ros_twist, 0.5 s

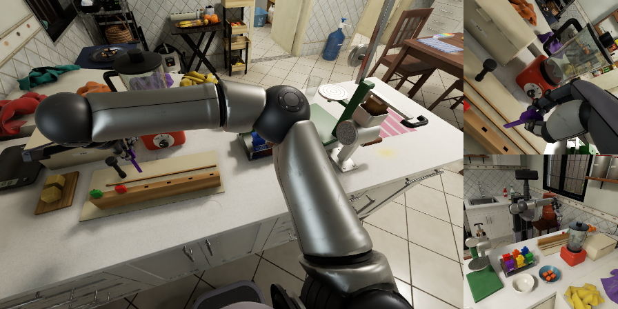R 466 138 227, 0 1 -100, 100 -5 0, 7, tips 12 29 104, 21 47 106, 6 50 105, -8 34 49. Base. Head -16 50. Camera 125 -21 563, 61 -18 -77, -28 -96 0

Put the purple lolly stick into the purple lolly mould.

twist: {linear: {x: 0.069, y: -0.214, z: 0.025}, angular: {x: -0.01, y: 0.00, z: 0.03}}
gripper: {position: 0.000}
thumb: {thumb_x: 0.002, thumb_y: -0.001, thumb_z: 0.000}
index: {index_x: 0.000, index_y: 0.000, index_z: 0.000}
middle: {middle_x: 0.000, middle_y: 0.000, middle_z: 0.000}
ring: {ring_x: 0.000, ring_y: 0.001, ring_z: -0.002}
cmd_vel: {linear: {x: 0.000, y: 0.000}, angular: {z: 0.000}}
head: {pan: 0.00, tilt: 0.00}
